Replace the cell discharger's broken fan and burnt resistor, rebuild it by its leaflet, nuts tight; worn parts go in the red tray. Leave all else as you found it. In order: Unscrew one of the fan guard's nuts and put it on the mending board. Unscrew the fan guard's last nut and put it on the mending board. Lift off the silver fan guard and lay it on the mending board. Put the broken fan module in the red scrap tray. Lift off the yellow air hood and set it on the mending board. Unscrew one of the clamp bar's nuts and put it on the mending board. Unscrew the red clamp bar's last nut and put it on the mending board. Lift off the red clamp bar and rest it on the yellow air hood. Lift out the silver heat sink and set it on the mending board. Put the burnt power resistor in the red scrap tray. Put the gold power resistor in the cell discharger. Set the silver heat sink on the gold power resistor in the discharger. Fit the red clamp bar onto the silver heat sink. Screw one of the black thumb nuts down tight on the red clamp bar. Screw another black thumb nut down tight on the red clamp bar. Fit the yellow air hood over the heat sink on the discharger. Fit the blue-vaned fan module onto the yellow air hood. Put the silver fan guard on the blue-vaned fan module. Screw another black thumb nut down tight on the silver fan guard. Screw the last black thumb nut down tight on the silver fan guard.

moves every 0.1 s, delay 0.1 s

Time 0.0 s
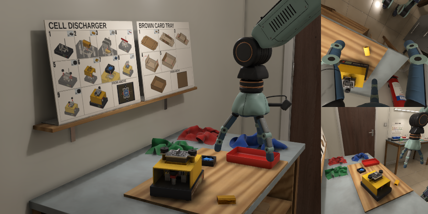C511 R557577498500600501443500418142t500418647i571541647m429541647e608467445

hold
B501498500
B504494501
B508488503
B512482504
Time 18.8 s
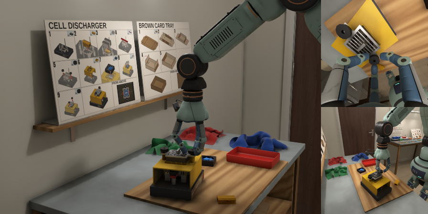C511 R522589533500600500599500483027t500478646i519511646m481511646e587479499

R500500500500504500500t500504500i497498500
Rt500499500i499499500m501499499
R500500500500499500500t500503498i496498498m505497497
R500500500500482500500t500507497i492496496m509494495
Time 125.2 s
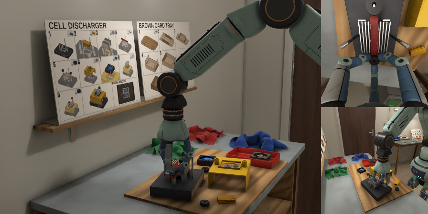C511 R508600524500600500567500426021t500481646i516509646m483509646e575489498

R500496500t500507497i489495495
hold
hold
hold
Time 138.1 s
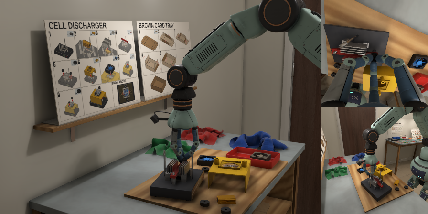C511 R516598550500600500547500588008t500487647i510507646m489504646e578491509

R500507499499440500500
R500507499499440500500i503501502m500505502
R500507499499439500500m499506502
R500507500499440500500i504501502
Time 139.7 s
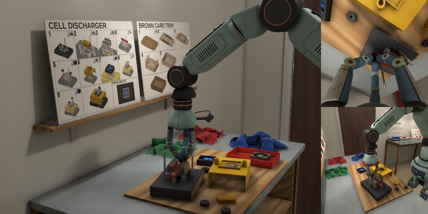C511 R516598549499600500490500401010t500487647i511507646m490508646e578491509

R500507500500440500500
R500506500500443500500m495503503
R500502500500463500500
R500498501500490500500
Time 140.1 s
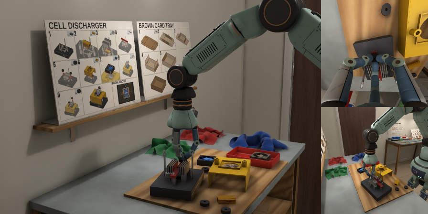C511 R516598549500600500565500424010t500487647i510507646m490508646e578491509

R500497500500521500500i505499502m495502502
R500498500500545500500i502500501m499500500
R500500500500556500500i497500499m502497499
R500500500501559499500m503497498
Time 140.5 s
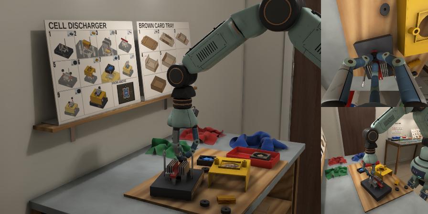C511 R516597549500600500531500405015t500487647i515506648m486510648e579490509

R500500500500559499500
R500500500500558500500i498500499m502498499
R500500500500560500500
R500500500500558499500
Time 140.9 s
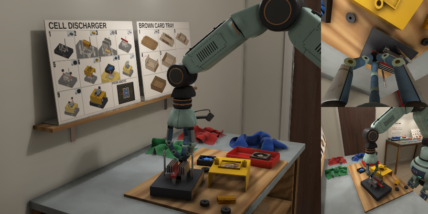C511 R516597550500600500446500416011t500487647i512506647m488507647e579490509

R500500500500559499500
R500501500500560499500
R500500500500560500500
R500500500500560500500
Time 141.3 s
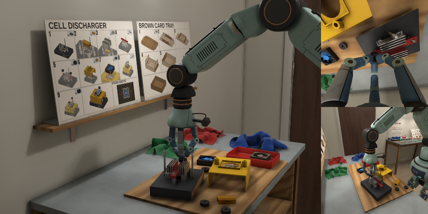C511 R516597549500600500403500477010t500487647i512506647m489506647e578490509

R500500500500559500500
R500501500500559499500
R500500500500558499500
R500500500500560499500
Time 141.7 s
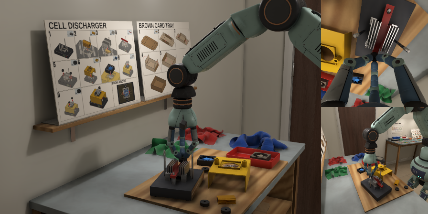C511 R516597549500600500428500569010t500487647i512506647m489506647e578490509

R500500500501560500500
R500500500501559500500
R500500500500558500500
R500500500500560500500
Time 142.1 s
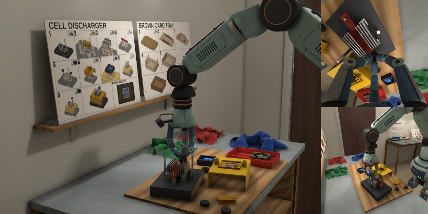C511 R516597549500600500509500600010t500487647i512506647m489506647e579490509

R500500500500558499500
R500500500500559499500
R500500500501559500500
R500500500501558500500
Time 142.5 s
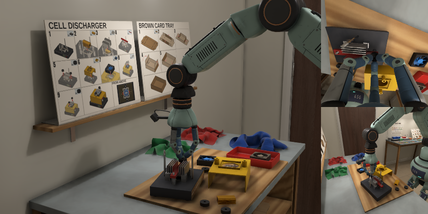C511 R516597549500600499576500565010t500487647i512506647m489506647e578490509

R500500500500559500500
R500501500500554500500
R500505500500534499500
R500509500500513499500
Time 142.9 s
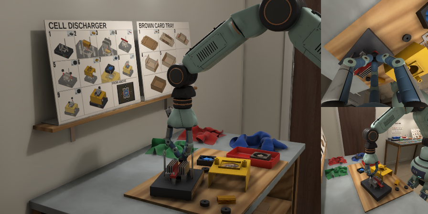C511 R516598550500600500598500480010t500487647i512506647m489506647e578491509

R500507500
R500507500
R500507500500499500500i500501501
Ri500502501m500501501
R500507500500495500500
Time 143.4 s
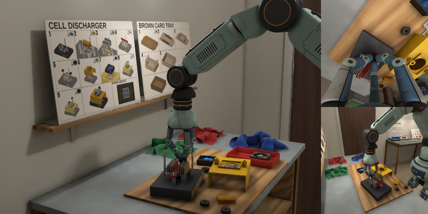C511 R516598550500600500597500474009t500487647i511505646m489506646e578491509

R499507500500475500500
R499507500500453500500
R500507500499443500500
R500507500499440500500m500502502
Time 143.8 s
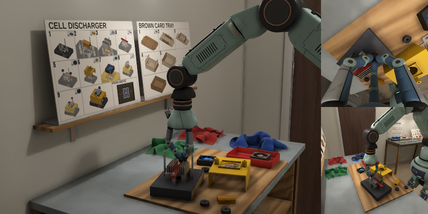C511 R516598550500600500598500520009t500487647i511507646m489505646e578491509

R500507500499440500500i501501502m500503502
R500506500499439501500
R500507500499439501500m499504502
R500507500499438500500
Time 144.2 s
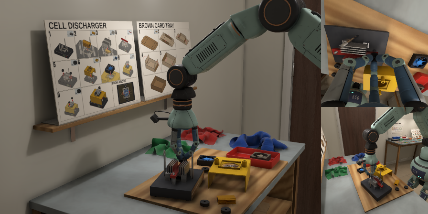C511 R516598550500600500558500582009t500487647i510506646m489505646e578491509

R500507500500440500500i502502502m499505502
R500507500500439500500
R500507500499439500500
R500507500499439499500m499506502
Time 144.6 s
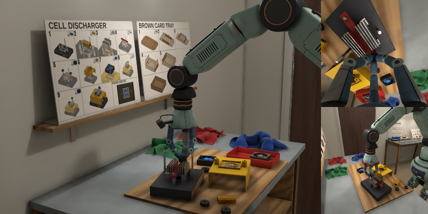C511 R516598550499600501462499593008t500487647i510506646m489505646e578490509

R500507500499439499500i503502502
R500507500499440500500m499507502
R500507500499440500500
R500507500500439500500m499507502
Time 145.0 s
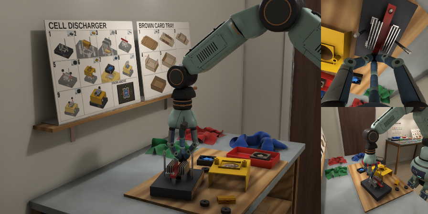C511 R516598549499600500408499540008t500487647i510506647m489505646e578491509

R500507500500440500500i503502502m498507502
R500507500500440499500
R500507500500440499500i504502502m497507502
R500507500500440500500
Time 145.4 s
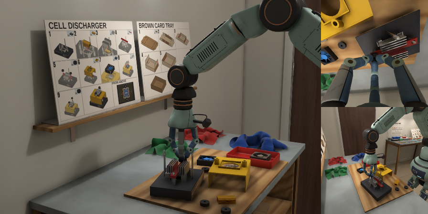C511 R516598549499600500411499454009t500487647i511507647m490507646e578491509

R500507500500439500500
R500507500500440500500m496506502
R500507500500440500500m496505502
R500507500500439500500
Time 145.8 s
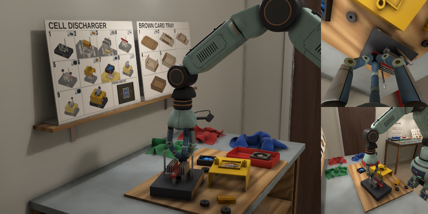C511 R516598550499600500478500402009t500487647i511507646m490508646e578491509

R500507500500440500500m496504502
R500506500500444500500
R500502500500463500500
R500498500500489500500i505501503m496503503
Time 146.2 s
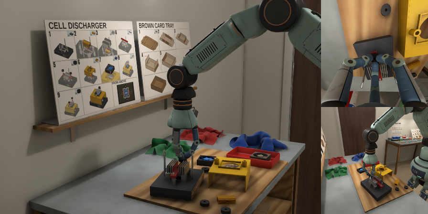C511 R516598550500600500565500424010t500487647i510507646m489508646e578491509

R500497500500521500500i505500502
R500498500500546500500m500498500
R500500500500556500500i498499499m502496499
R500500500500559499500i497499498m503496498
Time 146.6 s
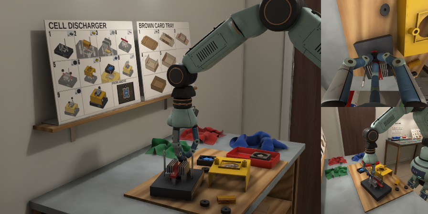C511 R516597550500600500530500405015t500487647i515507648m486510648e579490509

R500500500500559499500
R500500500500559499500
R500500500501558500500i499500500
R500500500501560500500
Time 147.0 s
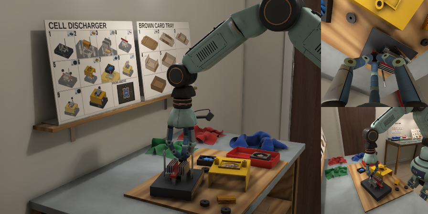C511 R516597550500600500446500416011t500487647i512506647m488507647e579490509

R500500500500559500500
R500500500500558499500
R500500500500559499500
R500501500500559500500
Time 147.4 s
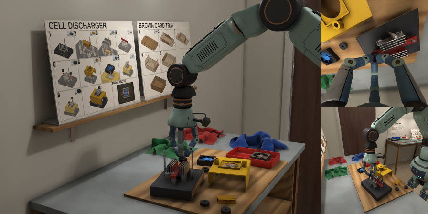C511 R516597550500600500402500478010t500487647i511507647m488507647e579490509

R500500500500560500500
R500500500500559500500
R500500500500559500500
R500500500500559500500
